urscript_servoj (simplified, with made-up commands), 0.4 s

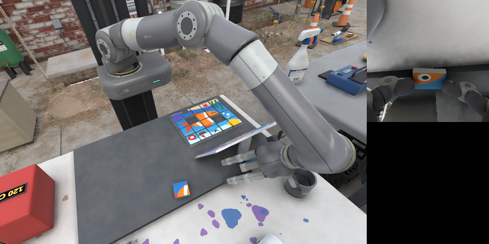R joints -28 70 -16 55 -7 107 75, 590 269 29, -53 4 -85, -15 -99 5, 39, tips 0 -32 158, 30 117 163, 0 31 161, -30 114 165. Torso joints 719. Base. Camera 827 -81 590, -67 28 -69, 45 89 -8
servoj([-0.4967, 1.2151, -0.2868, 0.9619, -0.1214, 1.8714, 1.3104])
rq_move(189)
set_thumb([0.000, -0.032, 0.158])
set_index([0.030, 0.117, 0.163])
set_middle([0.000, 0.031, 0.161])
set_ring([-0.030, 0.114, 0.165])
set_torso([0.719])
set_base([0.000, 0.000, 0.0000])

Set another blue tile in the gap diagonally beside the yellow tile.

servoj([-0.4626, 1.2112, -0.2927, 0.9325, -0.1898, 1.9146, 1.2233])
rq_move(214)
set_thumb([0.000, -0.030, 0.157])
set_index([0.030, 0.112, 0.167])
set_middle([0.000, 0.028, 0.159])
set_ring([-0.030, 0.112, 0.167])
set_base([0.000, 0.000, 0.0001])
